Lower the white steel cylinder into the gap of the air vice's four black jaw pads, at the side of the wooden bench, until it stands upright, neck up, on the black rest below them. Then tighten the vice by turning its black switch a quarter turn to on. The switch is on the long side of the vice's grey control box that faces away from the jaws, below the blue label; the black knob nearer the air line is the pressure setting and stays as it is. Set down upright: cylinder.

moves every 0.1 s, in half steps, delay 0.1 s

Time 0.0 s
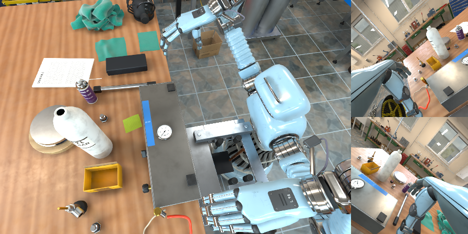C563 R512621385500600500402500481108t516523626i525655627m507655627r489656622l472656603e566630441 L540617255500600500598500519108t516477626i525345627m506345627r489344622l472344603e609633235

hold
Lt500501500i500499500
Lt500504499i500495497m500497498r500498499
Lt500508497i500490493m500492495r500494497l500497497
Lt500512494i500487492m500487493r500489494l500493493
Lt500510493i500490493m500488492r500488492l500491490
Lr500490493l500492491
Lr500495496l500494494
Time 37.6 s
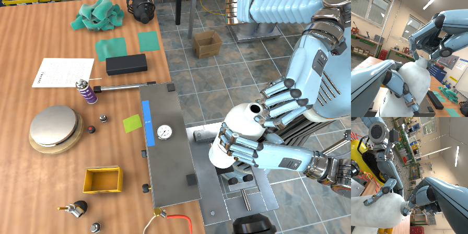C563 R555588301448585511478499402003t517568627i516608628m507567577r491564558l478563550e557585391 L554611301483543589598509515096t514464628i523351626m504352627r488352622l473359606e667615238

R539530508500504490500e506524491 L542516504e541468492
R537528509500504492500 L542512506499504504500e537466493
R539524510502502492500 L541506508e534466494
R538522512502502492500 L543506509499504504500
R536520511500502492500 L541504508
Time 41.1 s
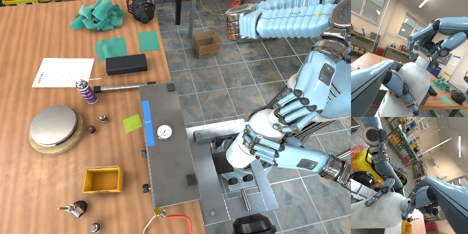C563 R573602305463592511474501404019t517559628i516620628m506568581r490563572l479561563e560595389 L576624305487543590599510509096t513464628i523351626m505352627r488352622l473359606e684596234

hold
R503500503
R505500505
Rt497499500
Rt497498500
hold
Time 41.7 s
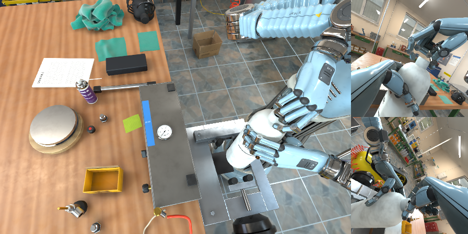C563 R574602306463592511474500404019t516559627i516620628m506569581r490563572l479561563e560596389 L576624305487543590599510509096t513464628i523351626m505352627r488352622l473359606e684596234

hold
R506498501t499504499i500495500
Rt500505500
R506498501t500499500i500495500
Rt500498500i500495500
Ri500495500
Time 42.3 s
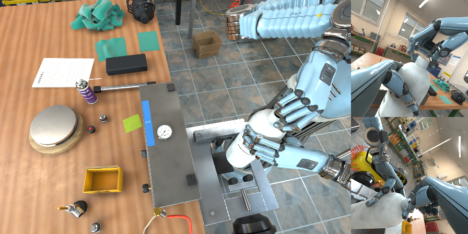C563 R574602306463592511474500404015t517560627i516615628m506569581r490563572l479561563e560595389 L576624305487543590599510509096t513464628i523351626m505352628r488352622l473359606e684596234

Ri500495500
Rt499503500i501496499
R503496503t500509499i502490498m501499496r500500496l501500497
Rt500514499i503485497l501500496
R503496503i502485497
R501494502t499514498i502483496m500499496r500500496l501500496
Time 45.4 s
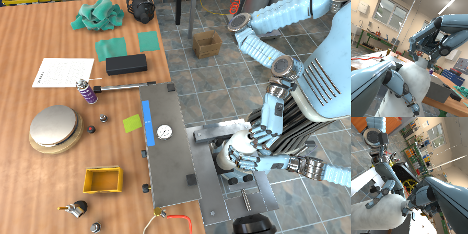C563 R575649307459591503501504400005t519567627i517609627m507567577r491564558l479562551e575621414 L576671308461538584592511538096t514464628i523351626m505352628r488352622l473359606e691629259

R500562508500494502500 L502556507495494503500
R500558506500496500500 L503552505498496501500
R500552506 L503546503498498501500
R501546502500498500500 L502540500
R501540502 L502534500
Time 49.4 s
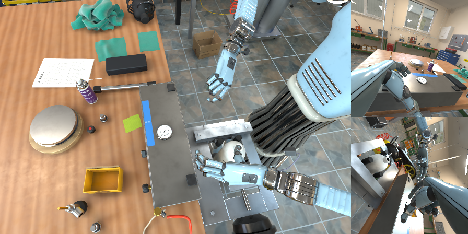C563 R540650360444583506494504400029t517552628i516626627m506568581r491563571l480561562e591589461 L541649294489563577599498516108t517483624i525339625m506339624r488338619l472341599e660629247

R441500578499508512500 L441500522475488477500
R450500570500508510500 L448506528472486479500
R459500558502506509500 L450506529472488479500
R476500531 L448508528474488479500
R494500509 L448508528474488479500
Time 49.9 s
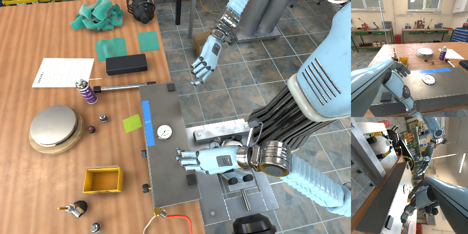C563 R526649379437577510488503401029t517552628i516626627m506568581r491563571l480561562e596579466 L525650300498581559594482528108t517483624i525339625m506339624r488338619l472341599e632629252

R500498500 L449508531475488477500
L447508530475488477500
L447508530472488479500
L447508530472488479500
L447510530474488479500
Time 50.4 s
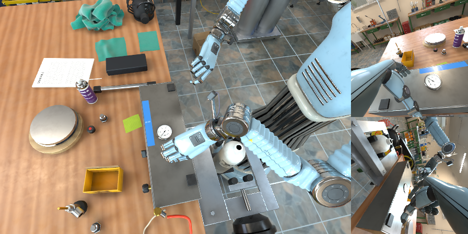C563 R526649379437577510488504401029t517552628i516626627m506568581r491563571l480561562e596578466 L511653307511592538585471545108t517483624i525339625m506339624r488338619l472341599e604622266

L448510528474488479500
L454508526478490482500
L464506522481492485500
L481504512
L495502503496500499500
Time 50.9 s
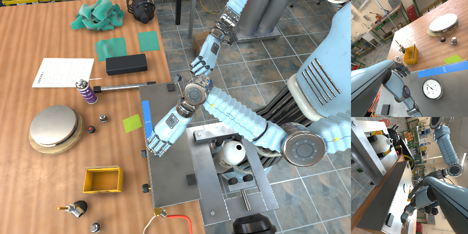C563 R526650379437577510488504401029t517552628i516626627m506568581r491563571l480561562e596578466 L499655313525594521574467559108t517483624i525339625m506339624r488338619l472341599e584608288

hold
hold
hold
hold
R499500498
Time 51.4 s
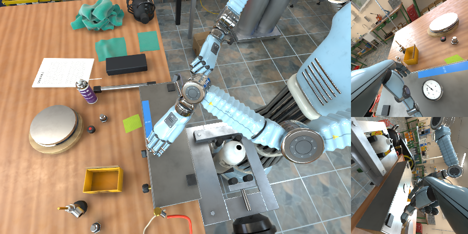C563 R526650379437577510488504401029t517552628i516626627m506568581r491563571l480561562e596578466 L499655313525595520574468559108t517483624i525339625m506339624r488338619l472341599e583607289

L500502500
hold
R500500500
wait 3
L500498500
Re502502500 Le497502497
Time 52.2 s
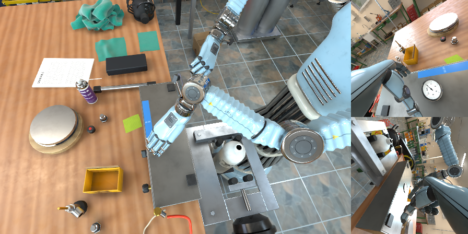C563 R525650379437577510488504401029t517552628i516626627m506568581r491563571l480561562e596578465 L499656313525595520574468559108t517483624i525339625m506339624r488338619l472341599e583607290

hold
Re501500502 Le497508497
Re500500502 Le497510497
R502498500e501502502 Le495512495
Re501502502 L500496500e495512495
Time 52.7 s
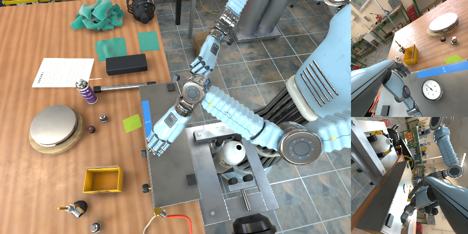C563 R526650379437577510488504401029t517552628i516626627m506568581r491563571l480561562e596579466 L499656313525595520574468559108t517483624i525339625m506339624r488338619l472341599e582609289

Re500502502 Le495514497
Re500502500 Le495516497
Re500502500 Le493518496
Re502504500 Le493518496
Re502504500 Le491518496
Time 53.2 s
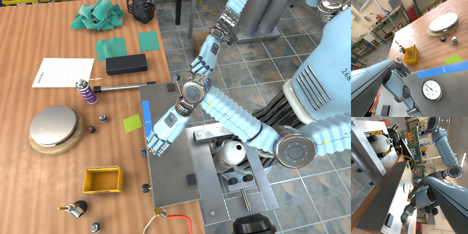C563 R526649379437577510488504401029t517552628i516626627m506568581r491563571l480561562e596579466 L499656313525595520574468559108t517483624i525339625m506339624r488338619l472341599e581613288

Re502504500 Le491520496
Re504506501 Le491522496
Re504506499 Le489522495
R500498498e506508500 Le487524495
Re508510500 Le487524495
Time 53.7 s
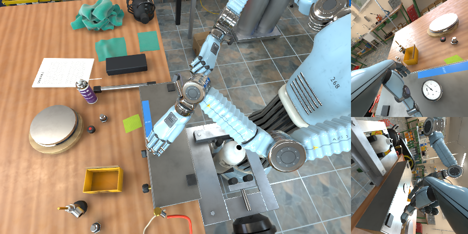C563 R526649379437577510488504401029t517552628i516626627m506568581r491563571l480561562e597581466 L499655313525595520574468559108t517483624i525339625m506339624r488338619l472341599e578619286

Re508512500 L500496500e486524497
Re510516500 Le486524497
Re512520501 Le486524497
Re512522501 Le486524499
Re512524501 Le486524499
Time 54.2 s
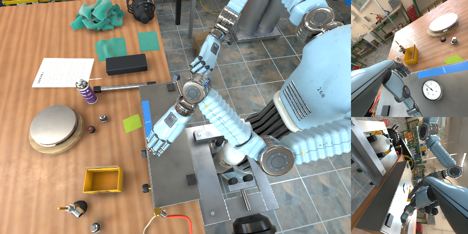C563 R526649379437577510488504401029t517552628i516626627m506568581r491563571l480561562e600585466 L499655313525595520574468559108t517483624i525339625m506339624r488338619l472341599e574626285

Re512526501 Le484522498
Re512528501 L502500500e484524498
Re512530501 Le484522498
Re512530501 Le483514494
Re510530500 Le485504486
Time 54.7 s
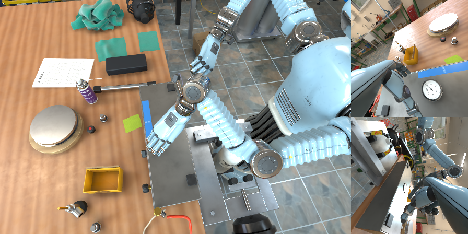C563 R526649379437577510488504401029t517552628i516626627m506568581r491563571l480561562e603593467 L499655313525595520574468559108t517483624i525339625m506339624r488338619l472341599e570633284

Re510530500 Le486494480
Re508530500 Le487488476
R500500500e508530500 Le489490479
Re508532500 Le488494483
Re506534500 Le489496487
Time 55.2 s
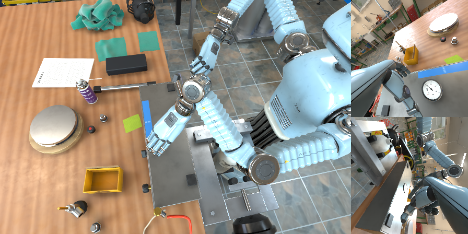C563 R526649379437577510488504401029t517552628i516626627m506568581r491563571l480561562e605601466 L499655313525595520574468559108t517483624i525339625m506339624r488338619l472341599e566632279

Re504534499 Le491496487
Re504534499 Le490496489
Re502536499 Le490500489
Re502538499 Le492502492
R500500500e500540498 L500500498e491502494
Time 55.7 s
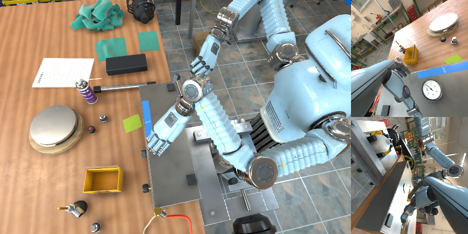C563 R526649379437577510488504401029t517552628i516626627m506568581r491563571l480561562e607611466 L499655313525595520574468559108t517483624i525339625m506339624r488338619l472341599e563631276

Re498536500 Le493502494
Re498530500 L500500500e495500497
Re498524500 Le497500497
R500502498e496522499 Le497502497
Re496522499 Le497500497
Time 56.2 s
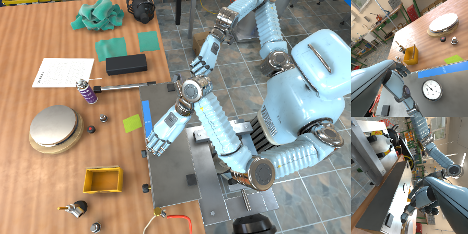C563 R526649379437577510488504401029t517552628i516626627m506568581r491563571l480561562e606620465 L499655313525595520574468559108t517483624i525339625m506339624r488338619l472341599e561632275

R500502500e498520500 Le497500497
Re498516500
L500500500
Re498510500 Le499502498
L502502500
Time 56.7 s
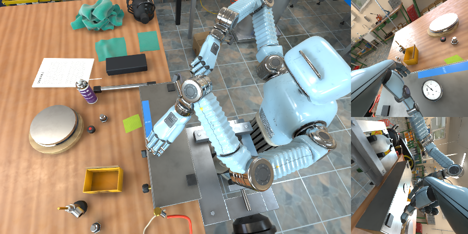C563 R525649379437577510488504401029t517552628i516626627m506568581r491563571l480561562e606624465 L499655313525595520574468559108t517483624i525339625m506339624r488338619l472341599e561632274

hold
hold
hold
hold
hold
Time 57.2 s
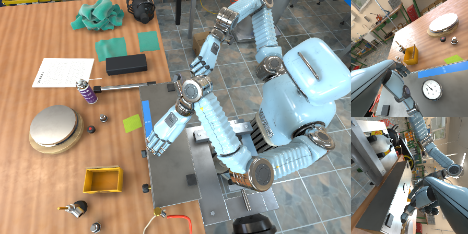C563 R526649379437577510488504401029t517552628i516626627m506568581r491563571l480561562e605625465 L499655313525595520574468559108t517483624i525339625m506339624r488338619l472341599e561632274

hold
L484506500505492495500e497492514
L467512502508486492500e495478530
L453516505511482488500e492472548
L447514505513478489500e485480568
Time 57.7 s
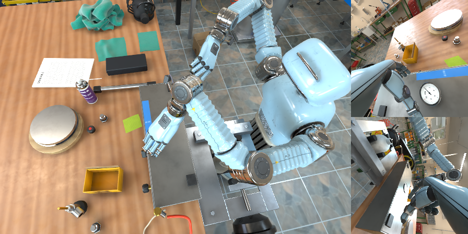C563 R525650379437577510488504401029t517552628i516626627m506568581r491563571l480561562e605625465 L494657313528592526568461562108t517483624i525339625m506339624r488338619l472341599e560630277

L451514504511480490500
L462514503508484492500
L479506501505490497500
hold
hold
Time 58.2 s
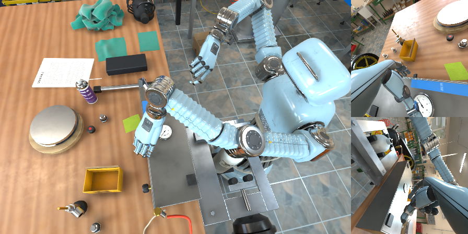C563 R525650379437577510488504401029t517552628i516626627m506568581r491563571l480561562e605625465 L484660315532587538555450567108t517483624i525339625m506339624r488338619l472341599e557627295

hold
L500500500
hold
Lt504496501i501497498
Lt533474503i501486492m500493499r500497499
Lt560441488i502476485m500469492r498488496l497497497
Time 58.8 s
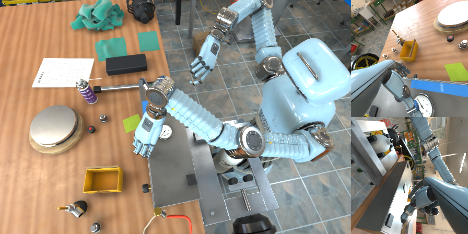C563 R525650379437577510488504401029t517552628i516626627m506568581r491563571l480561562e605625465 L484660315531587538555451568108t519482624i525338624m506339624r488338619l472341599e557627295

Lt559413461i503467475m499452478r495468483l491491490
Lt519406439i503471471m498457473r493463474l486486481
Lt487431447i502483479m498476479r494473477l487488484
Li501493489l492493489
Lt488490494i501500499m500500499r499497496l496497494
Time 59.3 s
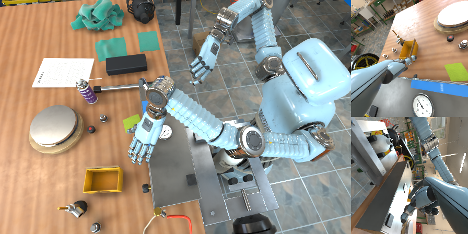C563 R525650379437577510488504401029t517552628i516626627m506568581r491563571l480561562e605625465 L484660315531587538555451568060t571368566i529298590m505286597r481298593l459329585e557627295

Lt494500506i502506510m500530529r500509512l498500499
Lt491507515i503521526m501602540r504566541l503526523
Lt481512519i503528531m501643493r508628518l514581526
Lt475514516m501618449r509630463l522610487
Lt480511509m501555440r505580437l515584452
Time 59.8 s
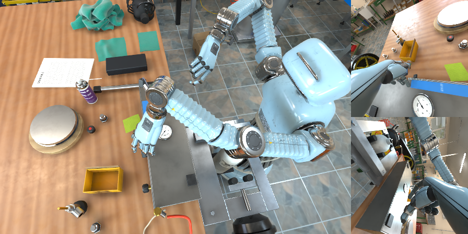C563 R525650379437577510488504401029t517552628i516626627m506568581r491563571l480561562e605625465 L484660315531587538555451567000t551371580i532320617m505412621r489394628l467381614e557627295

Lt490506503i500510507r501523454l510536451
Lt497503502m500502491r501502486l504505478
Lt498501501m500500493r500500492l502500493
L501510502502504499500t498501500m500499494r500500497l500500494
L500530508508512494500t499501500r500500497l500499496
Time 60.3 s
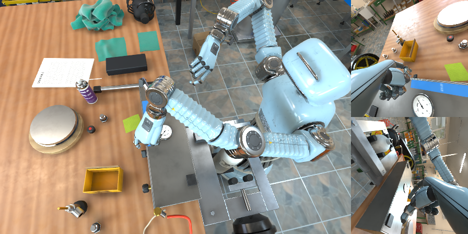C563 R525650379437577510488504401029t517552628i516626627m506568581r491563571l480561562e605625465 L484660315531587538556451567000t535380587i532333627m506438572r491442566l479442560e557627295

L498546510511518490500t500501499r500500498l500500498
L499552512511520490500l501500499
L500548506508516492500
L503544497508510494500
L503534488505506495500
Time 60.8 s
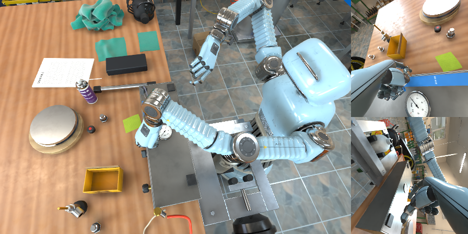C563 R525650379437577510488504401029t517552628i516626627m506568581r491563571l480561562e605625465 L485673317544581539560441554000t535381585i532333627m506437569r491442564l479442557e555634293

L505516481
L507502479
L505498479
L503496478i498499500
L505494479
